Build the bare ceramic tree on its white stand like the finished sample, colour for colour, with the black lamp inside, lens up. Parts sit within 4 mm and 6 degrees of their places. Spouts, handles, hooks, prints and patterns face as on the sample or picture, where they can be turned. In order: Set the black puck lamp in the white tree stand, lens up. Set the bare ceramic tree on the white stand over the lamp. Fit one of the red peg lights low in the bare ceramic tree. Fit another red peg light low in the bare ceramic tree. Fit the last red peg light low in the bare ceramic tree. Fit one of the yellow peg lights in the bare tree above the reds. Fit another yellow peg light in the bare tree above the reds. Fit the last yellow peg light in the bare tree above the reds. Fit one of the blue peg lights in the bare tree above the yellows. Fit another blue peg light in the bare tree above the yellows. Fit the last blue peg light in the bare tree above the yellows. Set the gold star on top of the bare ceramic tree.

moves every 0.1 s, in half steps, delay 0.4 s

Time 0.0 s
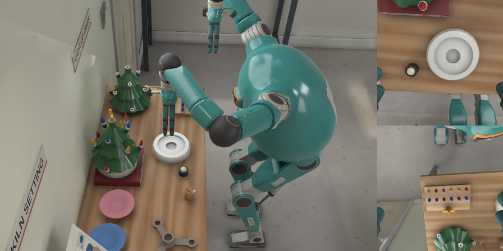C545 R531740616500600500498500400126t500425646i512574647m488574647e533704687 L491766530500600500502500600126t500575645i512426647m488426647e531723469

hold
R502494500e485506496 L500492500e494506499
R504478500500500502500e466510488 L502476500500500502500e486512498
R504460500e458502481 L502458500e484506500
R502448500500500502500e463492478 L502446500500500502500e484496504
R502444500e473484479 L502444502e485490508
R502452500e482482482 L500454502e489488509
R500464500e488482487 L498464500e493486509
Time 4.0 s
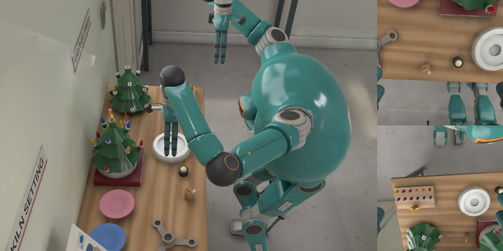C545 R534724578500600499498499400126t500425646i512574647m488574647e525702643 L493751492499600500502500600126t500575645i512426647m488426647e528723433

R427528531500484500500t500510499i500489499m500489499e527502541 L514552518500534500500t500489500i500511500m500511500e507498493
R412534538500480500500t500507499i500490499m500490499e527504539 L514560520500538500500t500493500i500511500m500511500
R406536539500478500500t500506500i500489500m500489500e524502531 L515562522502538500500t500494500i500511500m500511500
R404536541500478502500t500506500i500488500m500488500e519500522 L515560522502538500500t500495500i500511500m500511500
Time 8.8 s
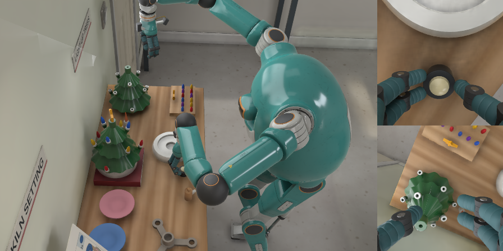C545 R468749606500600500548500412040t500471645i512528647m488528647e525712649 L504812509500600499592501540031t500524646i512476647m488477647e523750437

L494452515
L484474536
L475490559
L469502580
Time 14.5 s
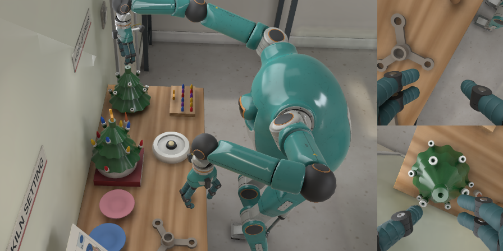C545 R445758606500600499548499412040t500471645i512528647m488528647e513717630 L516771443500600500592500540048t500533646i512468647m488468647e583710413

hold
hold
R500510502
R502522502
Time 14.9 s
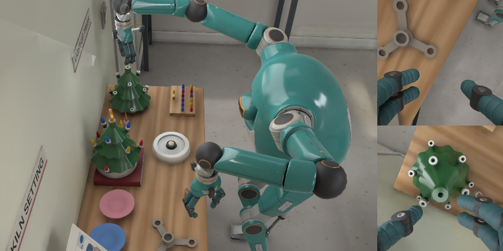C545 R445758606500600499548499412040t500471645i512528647m488528647e513717630 L518770436500600500592500540048t500533646i512468647m488468647e590708414

R502536504 L500500500
R502544504
R502544502
R502538502
R500528500e501508508
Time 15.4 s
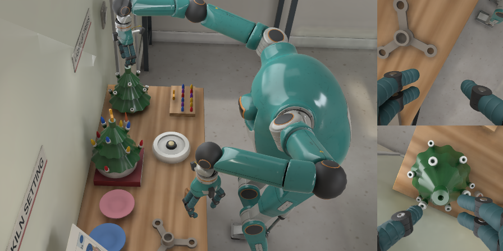C545 R445761606500600499548499412040t500471645i512528647m488528647e513718631 L518770436500600500592500540048t500533646i512468647m488468647e590708414

R500522500498500500500e501502506
Re500502504
hold
hold
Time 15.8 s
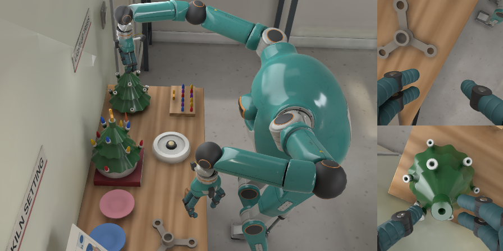C545 R446770607500600500548499412040t500471645i512528647m488528647e514723634 L518770436500600500592500540048t500533646i512468647m488468647e590708414

hold
Rt500504500i500496500m500496500
Rt500505500i500495500m500495500
hold
Rt500505500i500495500m500495500
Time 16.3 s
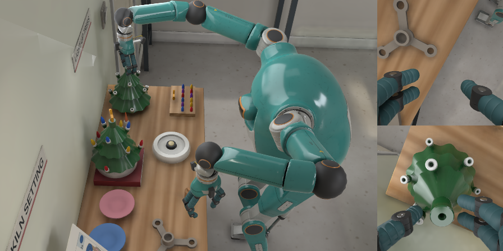C545 R445772607500600499548499412040t500471645i512528647m488528647e514723635 L518770436500600500592500540048t500533646i512468647m488468647e590708414

Rt500505500i500495500m500495500
Rt500505500i500495500m500495500
Rt500505500i500495500m500495500
Rt500505500i500495500m500495500
Rt500505500i500495500m500495500
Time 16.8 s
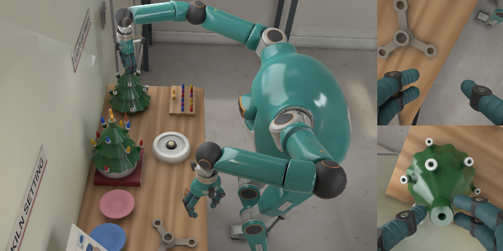C545 R445772607500600499548499412030t500476645i512523646m488523646e514723635 L518770436500600500592500540048t500533646i512468647m488468647e590708414

Rt500499500i500501500m500498500
R500502500t500509496i500493497m500494497
Rt500518492i500486495m500487495
R500500500t500522490i500483493m500485493
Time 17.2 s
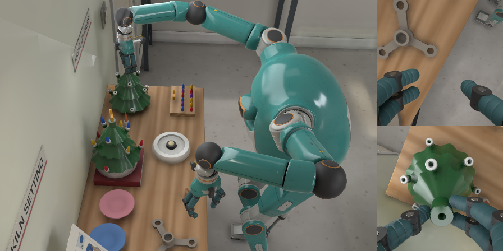C545 R445772607500600499548499412019t500481646i512518647m488517647e514723635 L518770436500600500592500540048t500533646i512468647m488468647e590708414

R500494500t500517493i500487496m500488496
R500486500i500487495
R500470500t500517492i500486495m500487495
R500452498t500519491i500484493m500485494
R502436498t500521490i500482493m500483493
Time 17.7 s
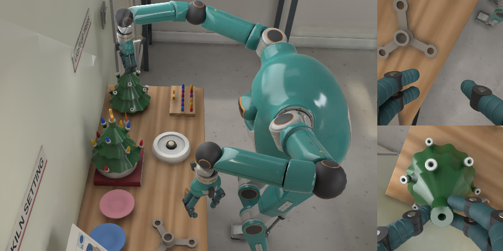C545 R445772607500600499548499412016t500483645i512517646m488516646e514723635 L518770436500600500592500540048t500533646i512468647m488468647e590708414

R504424498t500522489i500481492m500482492
R512426497t500523489i500480492
R524440495m500482492
R540462493500502500500
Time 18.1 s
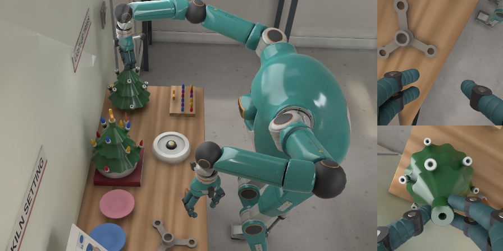C545 R445766607500600499548499412016t500484645i512517647m488516646e514721634 L518769436500600500592500540048t500533646i512468647m488468647e590708414

R555474488500504500500e525482545
R571486484500506500500e531484555
R582492480500506500500e535488558
R590496479500504498500e532494553
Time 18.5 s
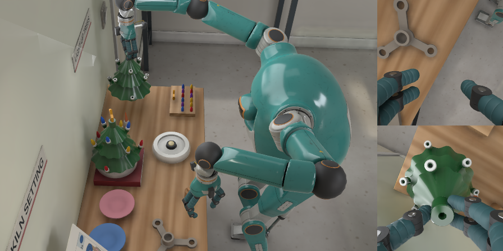C545 R449753606500600499548499412015t500484645i512517647m488516646e515715633 L518770436500600500592500540048t500533646i512468647m488468647e590708414

R590496481500504498500e534494548
R588496482498506498500e531492541
R590494479498506498500e530492537
R592494477500506498500e530490533
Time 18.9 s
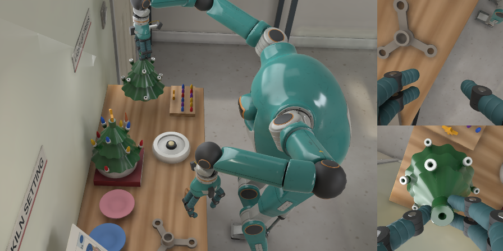C545 R464751602499600500545500410015t500484645i512517647m488516646e521712644 L518769436500600500592500540048t500533646i512468647m488468647e590708414

R590492477500506498500e527490527
R588494480498506498500e527490523
R590494479498506498500e524488519
R590494479500506498500e524484515
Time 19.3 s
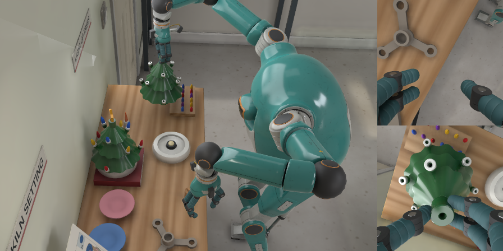C545 R483752598499600499541500409015t500484645i512517647m488516646e528711654 L518770436500600500592500540048t500533646i512468647m488468647e590708414

R588492480500506500500e522484514
R588496480500506498500e517486508
R584492476500506498500e514478502
R571496474500506498500
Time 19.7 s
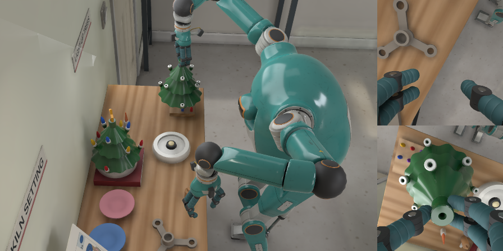C545 R503751594499600499537499407015t500484645i512517647m488516646e534709659 L518769436500600500592500540048t500533646i512468647m488468647e590708414

R555494469500508498500
R532494464500508498500
R512494460500510500500
R485494459498510500500
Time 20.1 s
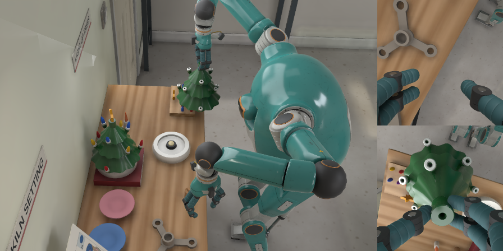C545 R521752589500600500533500405015t500484645i512517647m488516646e538706661 L518770436500600500592500540048t500533646i512468647m488468647e590708414

R463494458498510500500
R445496456500510500500
R431496458500510500500e464502452
R423496459500510500500e468500451
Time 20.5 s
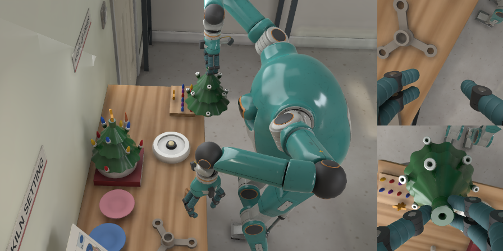C545 R527752581500600499526500403015t500484645i512517647m488516646e535702656 L518770436500600500592500540048t500533646i512468647m488468647e590708414

R421494459500510500500e470500451
R421492461500510502500e470504449
R425494464500508502500e474504451
R438502469500506502500e479504458
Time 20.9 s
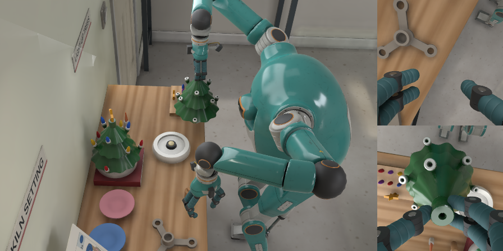C545 R514752572501600499519499402015t500484645i512517647m488516646e527703647 L518770436500600500592500540048t500533646i512468647m488468647e590708414

R451504474500506502500
R466512482
R481524490498502502500
R492522497
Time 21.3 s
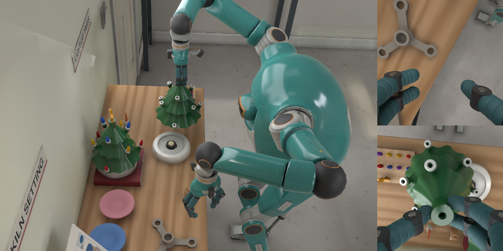C545 R497752564501600499512499401015t500484645i512517647m488516646e521704636 L518770436500600500592500540048t500533646i512468647m488468647e590708414

R498510500
R502500500500500500500
hold
hold
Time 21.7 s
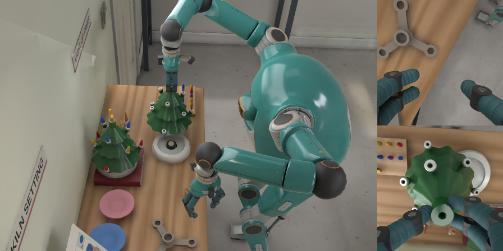C545 R491757561500600499509499400015t500484645i512517647m488516646e517707630 L518770436500600500592500540048t500533646i512468647m488468647e590708414

hold
R502494498
R501494494
R502494486
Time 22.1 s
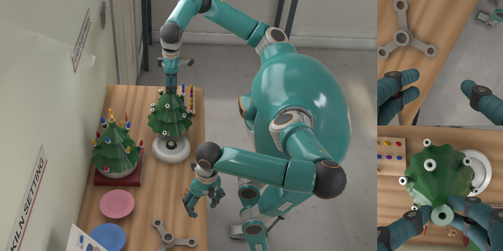C545 R490758561500600499509499400015t500484645i512517647m488516646e517708631 L518770436500600500592500540048t500533646i512468647m488468647e590708414

R502494480
R503494473500502500500
R504496467
R506496461
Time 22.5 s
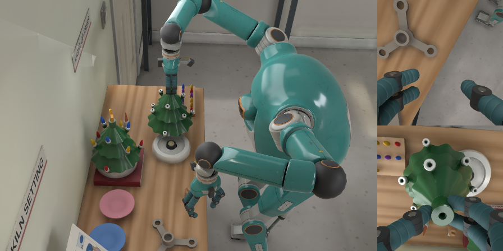C545 R491758560500600499509499400015t500484645i512517647m488516646e517708630 L518770436500600500592500540048t500533646i512468647m488468647e590708414

R505494457500502502500t500522490i500480491e493494460
R505494455e495492460
R505496455e497490460
R504498461500502500500
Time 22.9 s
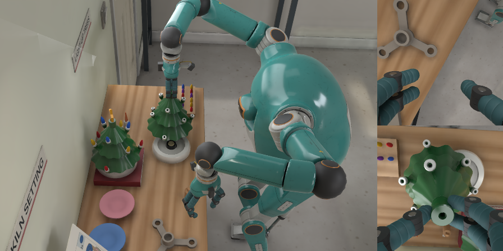C545 R491759554500600499509499400015t500484645i512517647m488516646e515708625 L518770436500600500592500540048t500533646i512468647m488468647e590708414

R504494467
R503496475
R502500484
R501506492
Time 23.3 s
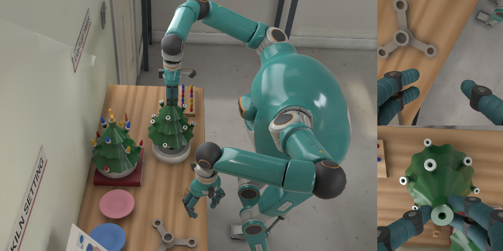C545 R492759544500600499508499400015t500484645i512516647m488515646e514707617 L518770436500600500592500540048t500533646i512468647m488468647e590708414

R502512496
R502514500
R502514500
R502512500
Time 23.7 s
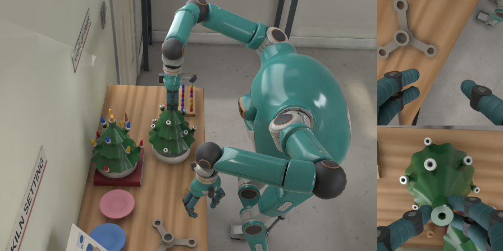C545 R492759540500600499507499400015t500484645i512516647m488515646e513707611 L518770436500600500592500540048t500533646i512468647m488468647e590708414

R502510500
R500506500
R500502500
hold
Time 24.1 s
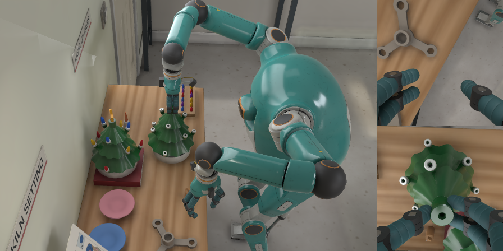C545 R492764539500600499507499400015t500484645i512516647m488515646e512709611 L518770436500600500592500540048t500533646i512468647m488468647e590708414

R502496500
hold
hold
R500498500
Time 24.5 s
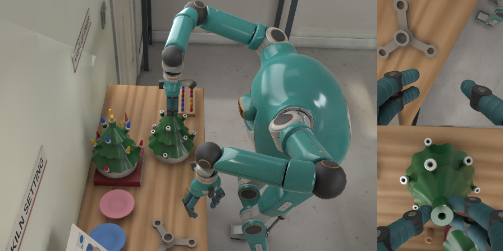C545 R492766539500600499507499400015t500483645i512516647m488515646e512710611 L518770436500600500592500540048t500533646i512468647m488468647e590708414

R500500500
hold
R502500500
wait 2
R500506500t500518492i500485494m500487495
Rt500506498i500495498m500496499
R500504500t500499500i500501500m500501500
Rt500498500i500502500m500502500
Rt500497500i500503500m500503500
Rt500496500i500504500m500504500
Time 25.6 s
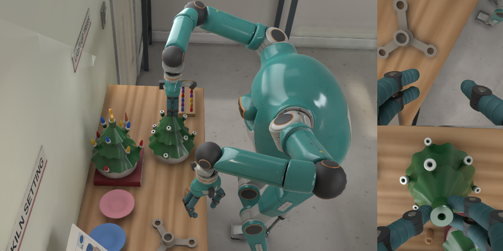C545 R492766539500600499507499400015t500483645i512516646m488515646e512711612 L518770436500600500592500540048t500533646i512468647m488468647e590708414

Rt500492500i500509500m500509500
Ri500507500
hold
hold
R500498500
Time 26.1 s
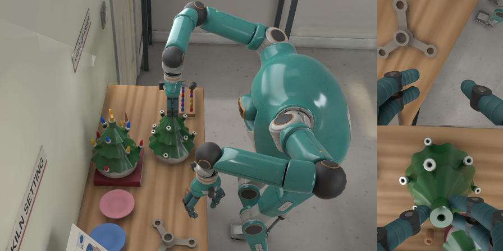C545 R492767539500600499507499400022t500479646i512519646m488518646e512711612 L518770436500600500592500540048t500533646i512468647m488468647e590708414

R500492500
R500484500
R500468502e508478497
R500454502
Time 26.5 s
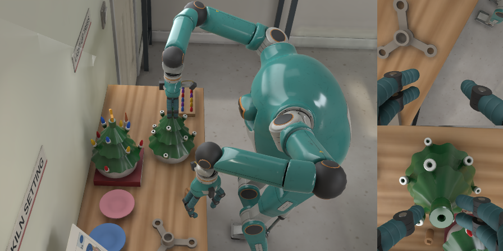C545 R492767539500600499507499400036t500473646i512526646m488526646e512711612 L518770436500600500592500540048t500533646i512468647m488468647e590708414

R501450506500494500500
R502460514500488500500t500505500i500496500m500497500
R504480538500484500500t500512500i500488500m500489500
R508500566500480500500
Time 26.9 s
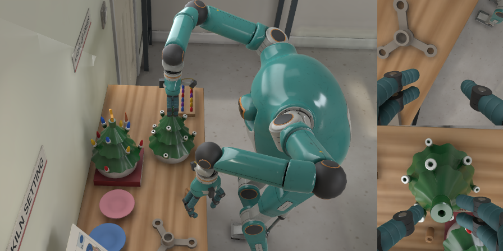C545 R493763539500600499507499400036t500472646i512526646m488526646e512709611 L518770436500600500592500540048t500533646i512468647m488468647e590708414

R510514587500476498500t500504499i500498500m500498500e512510585
R512522599502474498500t500511496i500492498m500492498
R514534601502472500500t500502499i500499500m500499500
R513546597500472500500t500509497i500492498m500493498
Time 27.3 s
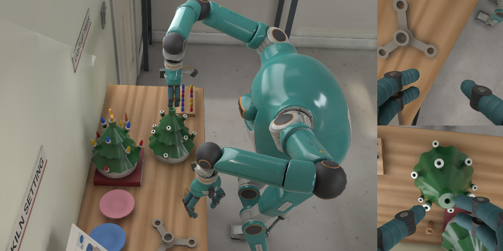C545 R493755543500600499514499401030t500476646i512523647m488524646e514705615 L518770435500600500592500540048t500533646i512468647m488468647e590708414

R513552591500472498500t500512495i500490496m500490497
R512560589502472498500t500498501i500499500m500500501e534532581
R512564587502472500500t500501500i500498500m500498500e539530576
R512564585502472500500t500490505i500506503m500505503e543530572
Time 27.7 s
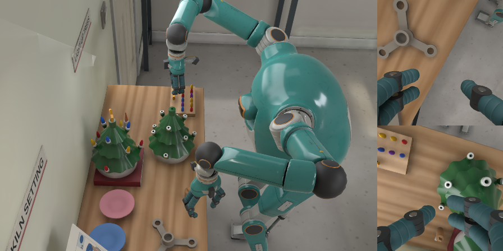C545 R496760563500600499533500406010t500487643i512514646m488515645e518709634 L518770436500600500592500540048t500533646i512468647m488468647e590708414

R510564585500472500500t500494503e548528569
R512568585500474498500
R512564585500474500500
R511562581500472500500
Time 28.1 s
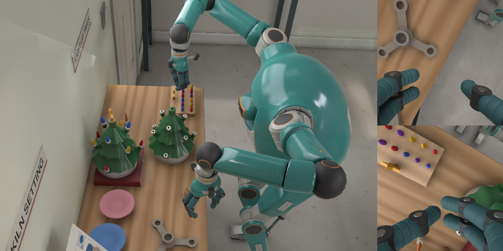C545 R498773583500600500552500414003t500490643i512510645m488512645e525717652 L518770436500600500592500540048t500533646i512468647m488468647e590708414

R510558571502474500500
R507552560502480500500
R504540534500486500500
R501532512500490500500
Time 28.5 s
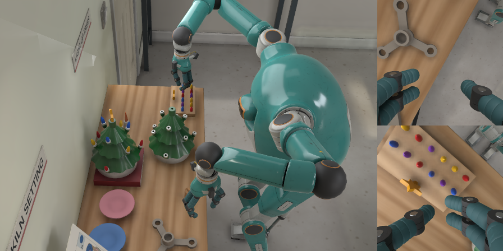C545 R501787601500600500568500427012t500485646i512514646m488514647e536723667 L518770436500600500592500540048t500533646i512468647m488468647e590708414

R500518502
R500506500
hold
hold
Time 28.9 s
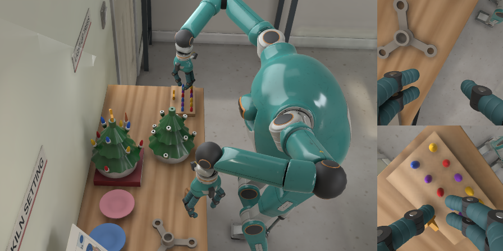C545 R502797613500600500578500437012t500485646i512514646m488514647e544727673 L518769436500600500592500540048t500533646i512468647m488468647e590708414

R500512500
R500524502500498500500
R498536502
R498540502
R500534500e494508497
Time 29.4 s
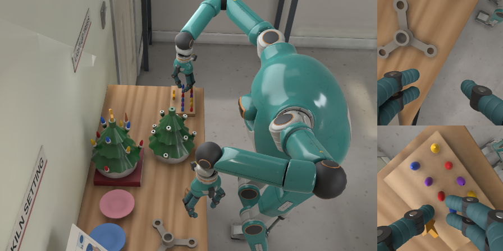C545 R503800614500600500580500440012t500485646i512514646m488514647e544728674 L518770436500600500592500540048t500533646i512468647m488468647e590708414

R500526500
hold
hold
R500500500
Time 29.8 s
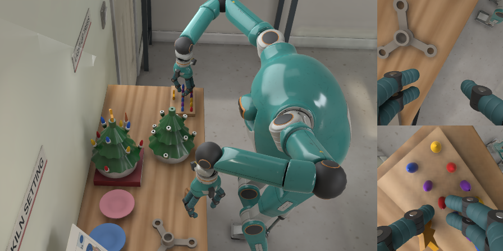C545 R502807614500600500580500440012t500485646i512514646m488514647e543731673 L518770436500600500592500540048t500533646i512468647m488468647e590708414

Rt500505500i500495500m500494500
hold
Rt500506500
Rt500506500i500495500m500494500
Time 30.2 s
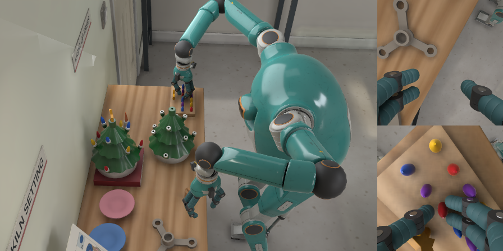C545 R502810614500600500580500440012t500485646i512514646m488514647e543731673 L518770436500600500592500540048t500533646i512468647m488468647e590708414

Rt500502499i500499499m500498499
Rt500502499i500498499m500498499
hold
hold
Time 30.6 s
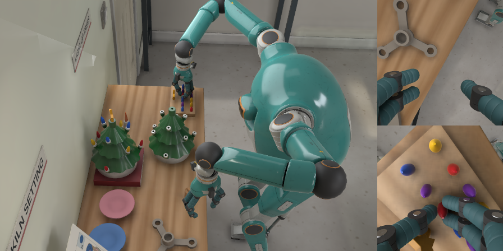C545 R502810614500600500580500440004t500489646i512510647m488510647e543731673 L518770436500600500592500540048t500533646i512468647m488468647e590708414

R500488500
R500474500
R500460498498504502500
R501456494498508502500
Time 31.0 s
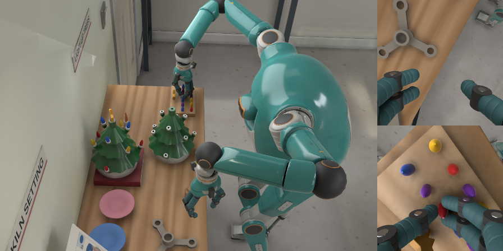C545 R502810614500600500580500440002t500490646i512510647m488508647e543731673 L518770436500600500592500540048t500533646i512468647m488468647e590708414

R507460473498512504500
R514470448499516506500
R523474421497520506500
R527474404495522509500e449494460
